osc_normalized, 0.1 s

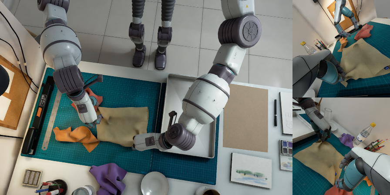R 733 -164 103, -26 2 -96, 94 22 -25, 40, tips 22 28 153, 30 88 154, 6 88 154. L 839 54 31, 5 -13 -99, -30 94 -14, 0, tips 20 -51 154, 30 -63 155, 5 -61 154. Base. Camera 924 78 1038, -29 -3 -96, -14 99 1

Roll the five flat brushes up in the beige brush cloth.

[0.000, 0.000, 0.000, 0.000, 0.000, 0.000, 0.33, 0.000, 0.000, 0.000, 0.000, 0.000, 0.000, 0.000, 0.000, 0.000, 0.000, 0.000, 0.000, 0.000, 0.000, 0.000, 1.00, 0.000, 0.075, 0.013, 0.000, -0.063, 0.012, -0.006, -0.056, 0.006, 0.000, 0.000, 0.000]
